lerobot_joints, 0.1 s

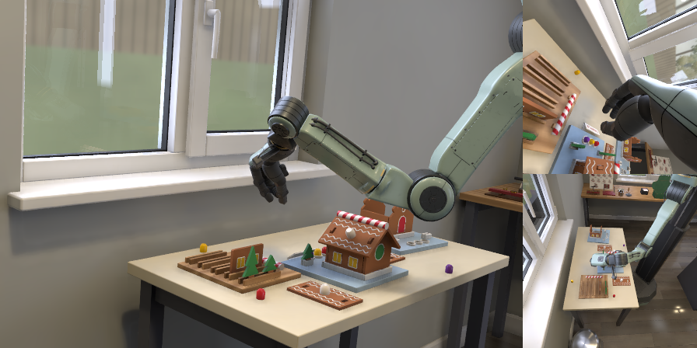R joints -7 24 97 -52 -107 24, 608 -107 189, -33 -37 -87, 65 -76 7, 17, tips 19 38 149, 31 74 150, 8 74 150, -13 48 80. Torso joints 688. Base. Camera 524 1464 501, 8 -98 -17, -99 -9 8
{"j1.pos": -6.6, "j2.pos": 24.2, "j3.pos": 96.8, "j4.pos": -52.5, "j5.pos": -107.4, "j6.pos": 24.0, "grip.pos": 15, "thumb_x.pos": 19.2, "thumb_y.pos": 38.1, "thumb_z.pos": 148.6, "index_x.pos": 31.2, "index_y.pos": 74.1, "index_z.pos": 150.3, "middle_x.pos": 8.0, "middle_y.pos": 74.1, "middle_z.pos": 150.1, "ring_x.pos": -13.3, "ring_y.pos": 48.4, "ring_z.pos": 79.7, "t1.pos": 687.8, "forward.pos": 0.0, "left.pos": 0.0, "turn_left.pos": 0.0}

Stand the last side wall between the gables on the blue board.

{"j1.pos": -11.2, "j2.pos": 25.9, "j3.pos": 90.9, "j4.pos": -52.5, "j5.pos": -104.2, "j6.pos": 22.6, "grip.pos": 15, "thumb_x.pos": 19.2, "thumb_y.pos": 37.5, "thumb_z.pos": 148.5, "index_x.pos": 31.2, "index_y.pos": 74.5, "index_z.pos": 149.8, "middle_x.pos": 7.9, "middle_y.pos": 73.4, "middle_z.pos": 150.0, "ring_x.pos": -13.3, "ring_y.pos": 48.4, "ring_z.pos": 79.8, "t1.pos": 687.8, "forward.pos": 0.2, "left.pos": 0.0, "turn_left.pos": 0.0}
